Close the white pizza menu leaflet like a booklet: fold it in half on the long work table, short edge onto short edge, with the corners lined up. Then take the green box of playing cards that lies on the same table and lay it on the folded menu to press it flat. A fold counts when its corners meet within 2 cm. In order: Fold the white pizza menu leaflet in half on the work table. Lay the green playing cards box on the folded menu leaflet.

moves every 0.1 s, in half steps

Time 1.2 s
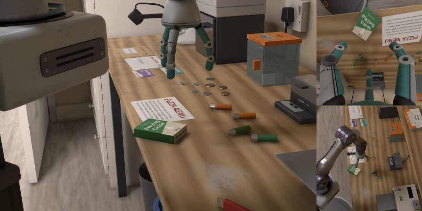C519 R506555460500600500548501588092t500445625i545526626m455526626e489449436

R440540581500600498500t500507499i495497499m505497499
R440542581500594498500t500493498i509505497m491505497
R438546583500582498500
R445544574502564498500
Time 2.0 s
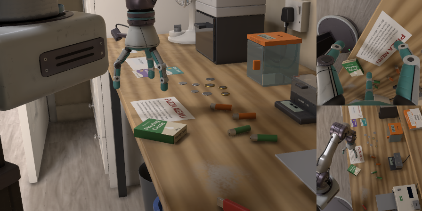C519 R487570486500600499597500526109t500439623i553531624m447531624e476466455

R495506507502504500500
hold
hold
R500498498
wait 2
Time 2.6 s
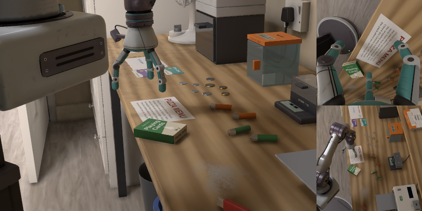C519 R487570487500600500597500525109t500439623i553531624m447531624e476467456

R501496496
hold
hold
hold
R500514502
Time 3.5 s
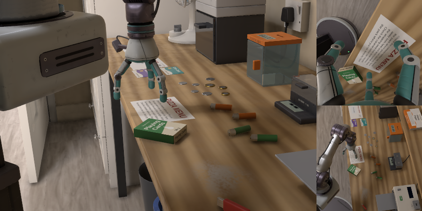C519 R487578488500600500597500525109t500439623i553531623m447531623e476474458

R502542502
R502530500
R500520498
R500508498
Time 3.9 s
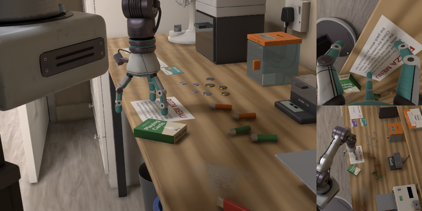C519 R488585489500600500597500525109t500439623i553531623m447531623e477481460

hold
hold
R500502498
hold
R500502498
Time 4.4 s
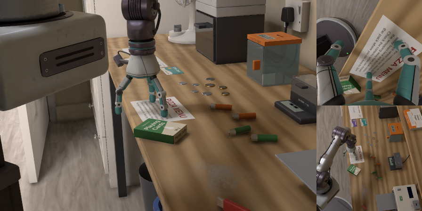C519 R487586489500600500597500525109t500439623i553531623m447531623e477481460

hold
hold
R502502498t500504501i497498501m502499501
R504502497t500505500i495497501m505497501
R504502499t500505500i496498500m503498500
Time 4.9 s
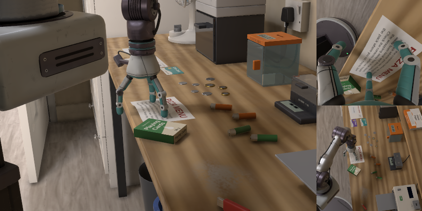C519 R488586489500600501597500525107t500441624i553530623m447530624e477481460

R506502499i496498500
Ri496498500m503498500
R504502497t500501500i495497500m504498500
R504502497t500501500m504498500
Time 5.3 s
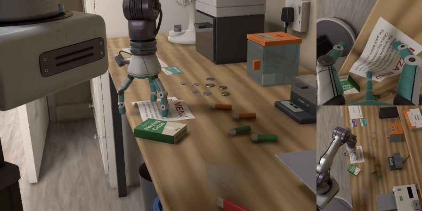C519 R488586489500600500597500525100t500445624i550529623m450529623e477481460

R506502499t500502500i495497501m509495500
Rt500497500i494497501m504497500
R504502499i490494500m509495500
R504502497t500501500i494497501m503498501
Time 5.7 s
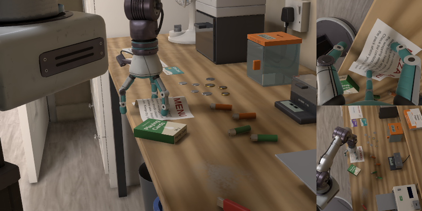C519 R489586490500600501597499525094t500443624i545526623m456526623e478482459

R504502497t500505500i494496501m505497501
R504500497t500511499i494497500m505497500
R504498499t500512499i490494500m510495500
R504494499t500510500i490494500
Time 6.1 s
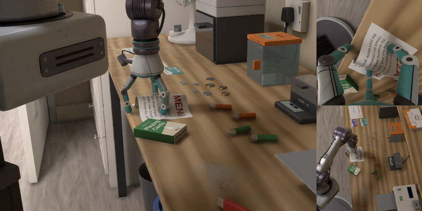C519 R490586490500600500597500525076t500454623i539522623m462522623e478482459

R504488499t500507500i492495500m508495500
R504488497t500505500m504498500
R504488497t500505500i496498500m504497500
R504490499t500509500i496498500m504497500
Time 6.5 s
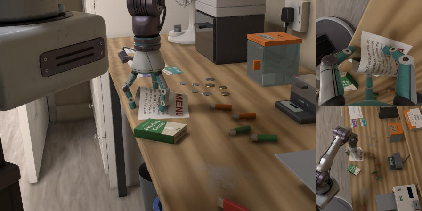C519 R490584490500600500597500525064t500460623i533519623m467519623e478480459

R506490499t500510500i495497500
R506492499t500505500m504497500
R506492499t500505500i491495500m509495500
R504492499t500505500i496498500m505497500
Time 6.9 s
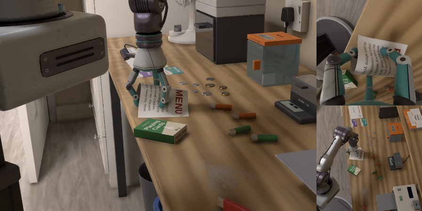C519 R492582490500600500597500525048t500469623i527515623m473515623e479479459

R504492499t500510500i492495500m509495500
R504492497t500503499i497498499m504498499
R506492499502500500500t500503499i495497499m505497498
R506490501512508496500t500505500i496498500m505497500
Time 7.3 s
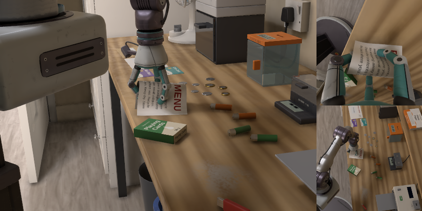C519 R492581490501600501597499525036t500475622i521512622m479512622e479478458

R509486505523518491500t500503501m503498501
R511486511531524490500t500503501i497498501
R514486516533526490500t500503500i497498500m502499500
R517488522535524491500t500504499i496498499m505497498
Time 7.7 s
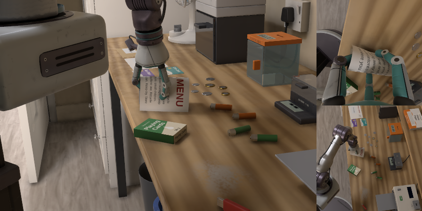C519 R495578494509597521599489507028t500480623i518510623m482510623e479473457

R519488524535524491500t500504499i496497499m506497498
R519490522535524493500t500504499i496498498
R516492518536524495500
R512496513536522495500i498499499
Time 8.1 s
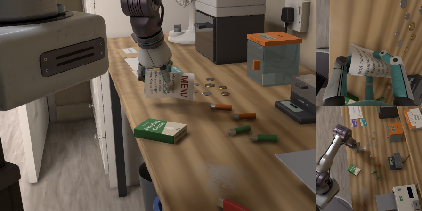C519 R498576498517591539598486490019t500484622i515508622m487508622e480472456

R509500507536520497500
R504500499536520499500i501500501
R501502496538520499500t500499501m499500501
R499500496538520501500
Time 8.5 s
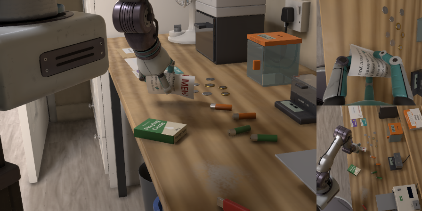C519 R499576500526576559595490471019t500484622i515509622m487508622e481476457

R501500496538518501500
R502500498539518503500
R501504496537516503500
R497514490525510503500
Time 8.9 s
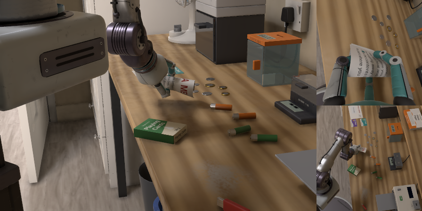C519 R499577500532561573591501459020t500483623i515509622m486508623e481484459

R494524483
R493528479494500503500
R493524479485500506500
R496512484487500506500
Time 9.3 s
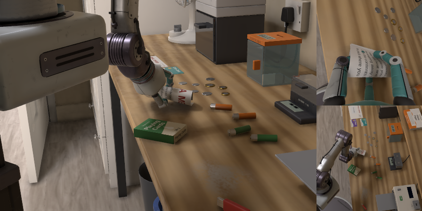C519 R497582496531564570591502458020t500483623i515509622m486508623e481489459

Ri501500501
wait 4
R502500498
hold
hold
hold
R502500498485500506500
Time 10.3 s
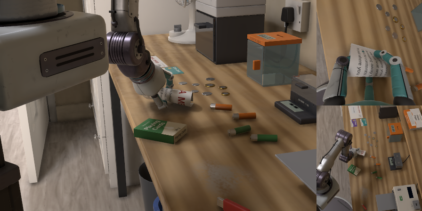C519 R497582496530566569591502458021t500483623i516509623m486508623e481488459

R502502498471500512500
R502502498464500515500
R501502496464500517500
R502500498462500517500
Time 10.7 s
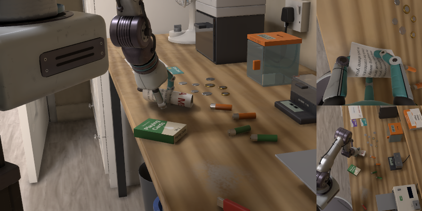C519 R497583496524581553591501458021t500483623i516509623m486508623e481481458

R500500498462500517500
R500502498462500517500
R500504498462500517500
R502504498464500517500
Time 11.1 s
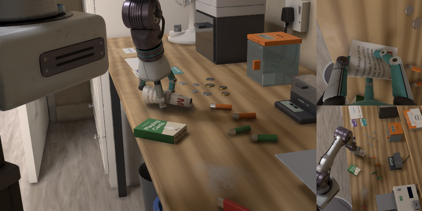C519 R497584495515593533591501458021t500483623i516509623m486508623e481478458

R501504496464500517500
R501502496464500515500
R500502498466500515500
R500504498470500514500
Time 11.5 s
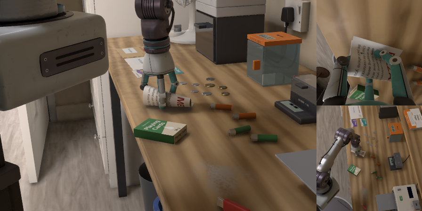C519 R497585495503600506591500458021t500483623i516509623m486508623e481484458

R499506496473500512500
R499504496481500509500
R499504494489500506500
R495504493t500498500i501501500m498501500
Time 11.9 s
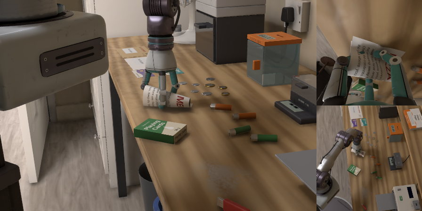C519 R497585494497600493591500458020t500483623i515509623m486508623e481491459

R490504489t500496500i503502500m496502500
R486502486500500500500t500485500i513507501m486508500
R484502484502500500500t500493500i506503501m494503500
R484502482t500483500i517510501m486508500
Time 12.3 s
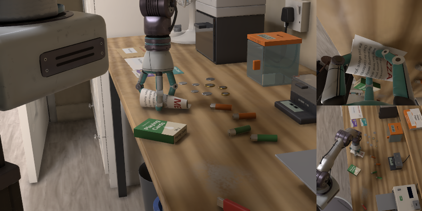C519 R495585493497600492591500458033t500475623i519511622m480512623e481489459

R484502482502500500500t500495500i511506501m496503500
R484504484502500500500t500485500i521512500m486508500
R484504486t500485500i525515499m485509500
R490504489t500486500i525514498
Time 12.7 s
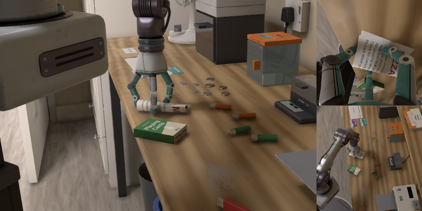C519 R492585491498600494591500458059t500463623i532518622m469518623e479485460

Ri522513498
hold
hold
Ri501501500
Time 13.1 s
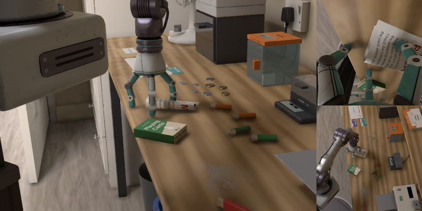C519 R491586490498600494591500458093t500452623i555532620m458524623e479485460

Ri497498501
Ri494496502
R506494497498492502500i491495503
R518480502497480504500i489493503
R525468503495470505500t500501500i487492502m503498500
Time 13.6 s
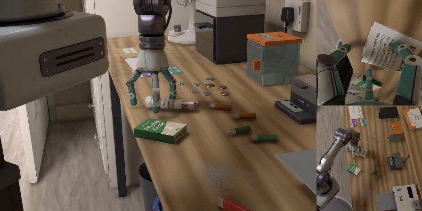C519 R493583491497600493594500466087t500452623i547527623m458524623e480485459

R520462495495466507500i494496501
R513462492495466507500t500507500i490494500m504497500
R513466492495466507500t500507500i495497500m504497500
R516474496495466509500t500508500i490494500m504497500
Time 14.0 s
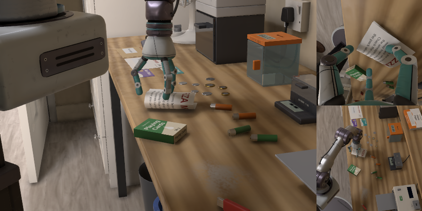C519 R496576490495599488599504489073t500458623i538522623m463522623e482482458

R516484498495466509500t500506500i496497500m504497500
R516492502497466508500t500509500i490494500m510494500
R516498502499466508500t500502500i497498500m505497500
R514502502501466506500t500506499i492495499m508495499
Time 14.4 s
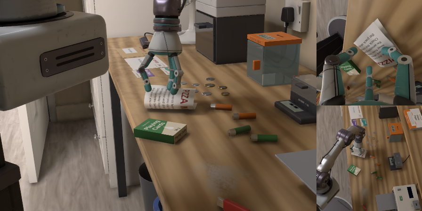C519 R499575490493599485599509513057t500465623i531518623m470518623e483484458

R515502504503466506500t500505500i496497500m504497500
R511502507503474504500t500505500i497498500m503498500
R507500507502486502500t500505499i495497499m506497499
R503502508t500504500i496498500m503498500
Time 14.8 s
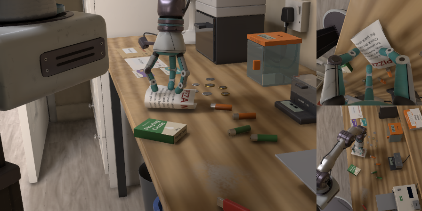C519 R501575492493599485595511527045t500471623i526515623m475515623e484488457

R501504508504500497500t500505500i496498500m504498500
R501506506506500497500i497498501m503498501
Rt500503500i497498500m503498500
Rt500503499i496498499m504498499
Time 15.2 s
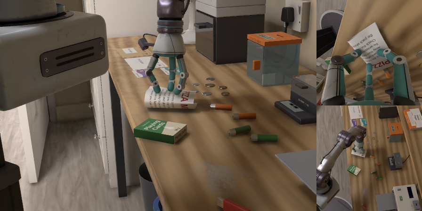C519 R501576493494599487596509528036t500476623i521512623m479512623e484488458

Rt500499500i499500500m501500500
Rt500503499i496498499m504498499
Rt500499500i501500500m499500500
Rt500503500i496498499m504498499
Rt500505499i494497498m506497498
Rt500505499
R499506494506500497500t500501499i498499499m502499499
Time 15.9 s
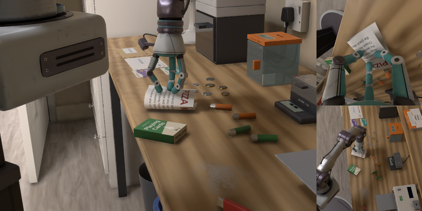C519 R501576493494599487596509528024t500480622i516509621m484509621e484488458

R499514490509500495500t500496501i504502501m496502501
R499518490509500495500t500493501i508504502m492504502
R499520492508500497500i507504502m493504502
R499520494t500496501
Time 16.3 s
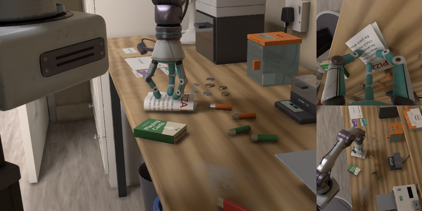C519 R501579492496600492596506528032t500476622i519511622m481511622e484486457

R499520494
R499518496
R499516494
R499516496502500500500
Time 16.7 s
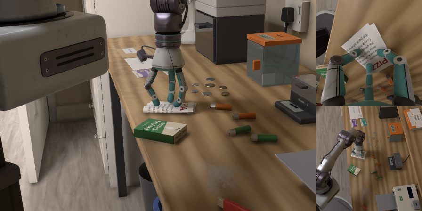C519 R501584492497600493596505528039t500473623i522513623m478513623e484488458

R499512496
R500508498504500499500
R499504496t500495500i506504501m494503500
R499504492i507504501
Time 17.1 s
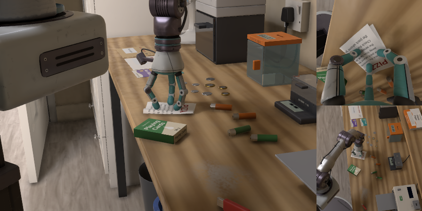C519 R501585492498600495596503528040t500473623i522513622m477513623e484489458

R498504486t500494500i509505501
R495502480500500500500t500490500i516509501m491505500
R495504478502500500500t500495500i513507501m494503500
R495504476t500484500i522513499m483510500
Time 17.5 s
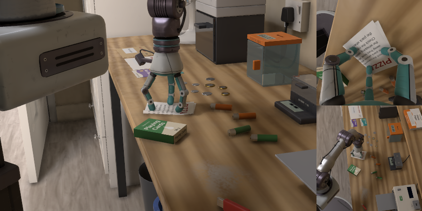C519 R500585489498600497596502528058t500464623i531518622m470517623e485486457

R495502476t500484500i522513499m483510500
R496502482t500481499i521512498m483510499
Rt500482499i518510498m493504499
Rt500487498m501499500
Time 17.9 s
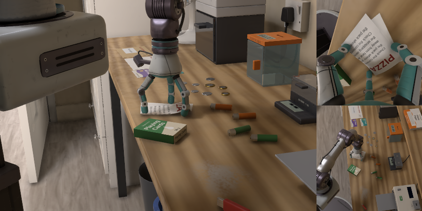C519 R500585486499600497596502528092t500451623i547527622m454527623e485484457

Rt500499500i502501501m503499501
Rt500511501i487493503m508496501
Rt500515501i482490503m508495501
hold
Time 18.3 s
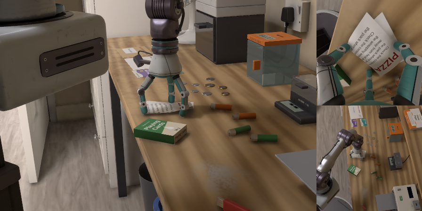C519 R500586486499600497596502528093t500450623i552530622m457525623e485484457

hold
Rt500503500
hold
Rt500502500i493496501m501499500
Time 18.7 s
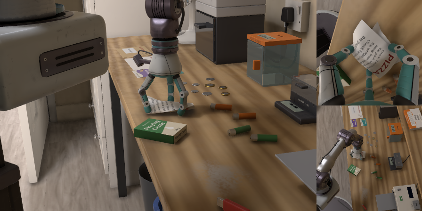C519 R500585486499600497596502528076t500458623i543525623m462522624e485483457

hold
R499502494504502497500t500503500i493496500
R499500494513502494500
R499494490513500494500i495497500m500500499
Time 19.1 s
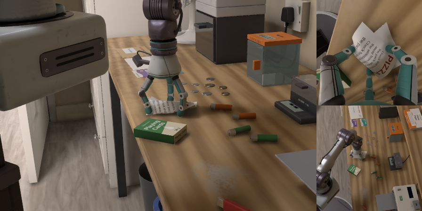C519 R500585486502600503596498528070t500460623i537522623m463521624e485482456

R500486488504500497500t500502500m500500499
R502480484492496503500t500502500i499499500m501500499
R504472485487492508500
R506468487485488508500
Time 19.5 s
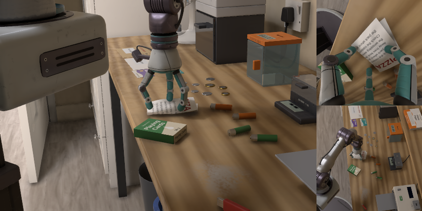C519 R500581483499600498595501531067t500462623i536521623m464521623e485478455

R507468489485486510500t500499500i499499500m501499500
R507470493485486510500i498499500m502499500
R508474499487488510500t500501500i499499500m501499500
R507484505489488508500t500504500i496497500m504497500
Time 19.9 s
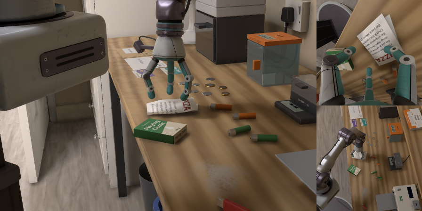C519 R501576483494599488591510539066t500462623i535520623m465520623e486477455

R507492509493486507500t500505500i495497500m505497500
R505498509497486504500t500505500i491495500m509495500
R505500509500488502500t500506500i495497500m505497500
R503502510500490502500i491495500m509495500
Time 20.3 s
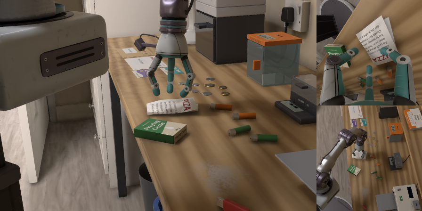C519 R502575485492599485587514547051t500469623i528516623m472516623e487481455

R501502510t500505500i496497500m504498500
R501502510502498500500t500505500i496497500m504498500
R500504512506500497500i496498500m504498500
R499504510t500504500
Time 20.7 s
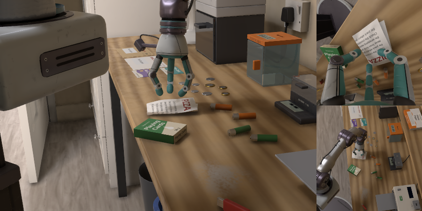C519 R502576488493599487586512549039t500474623i523513623m477513623e486483456

Rt500503499i495497499m504497499
Rt500499500i499500500m500500501
R502500498t500503499i495497498m504498499
Rt500499500i500500501m500500501
Rt500503499i495497498m505497498
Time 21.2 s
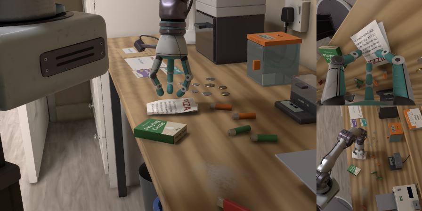C519 R502576488493599487586512549032t500477622i519511622m480511623e486484456

R500500498504500497500t500504499i495497498m505497498
R500508498511500494500t500501500i499499499m501499499
R502516498519500489500t500494501i507504501m494503501
R501520494525500489500t500484502i517510502m484509502
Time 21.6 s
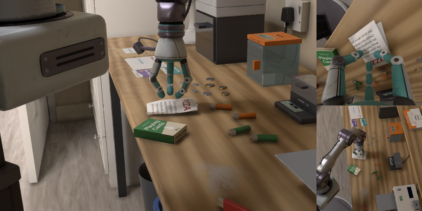C519 R502578488497600494587506549029t500477622i517510621m482510622e486481456

R501520492525500489500t500485501
R499520492517500492500
R501516494509502495500
R501512496
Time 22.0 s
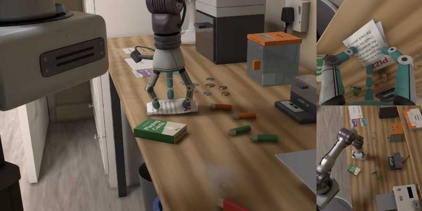C519 R503582488503600506587494549060t500463623i532518623m469518623e486479455

R502508498502504500500
R502506500500508500500
R504504501500512502500
R504504501500512502500
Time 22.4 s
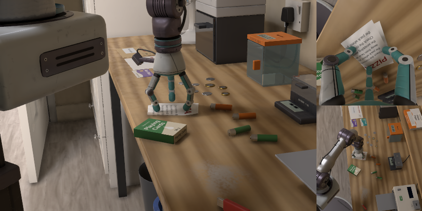C519 R503584488503600506589494545061t500462623i532519623m468518623e486481456

R504504501500512500500
R504502501500512500500
R504502501502510500500
R504502499502506500500
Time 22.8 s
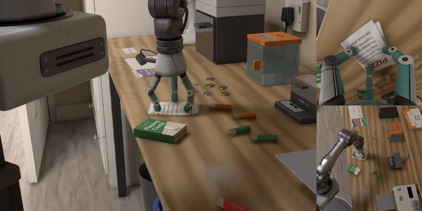C519 R504585489503600506593495537061t500462623i532519623m468518623e486482456

R502502498500504500500
hold
hold
R502496498
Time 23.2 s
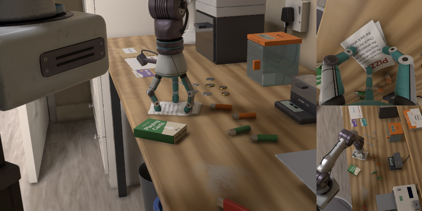C519 R504585489503600506593495536061t500462623i532519623m468518623e486482456

R502480498500498500500
R501460494t500494500i505503500m495503500
R496442472498494500500t500493500i506503500m494504500
R493438444496490501500t500495500i505503500m495503500
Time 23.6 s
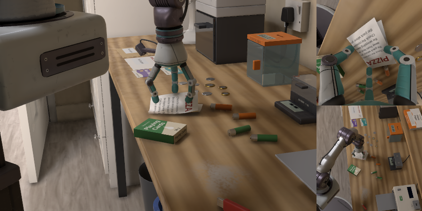C519 R504579487503600506593495537068t500458623i535520623m465520623e486476454

R491448414494488503500t500489500i510506500m489506500
R489466399494486503500t500495500i505503500m495503500
R488488391494486503500t500488500i511506500m489506500
R486504391494486503500t500496500i504503500m496502500
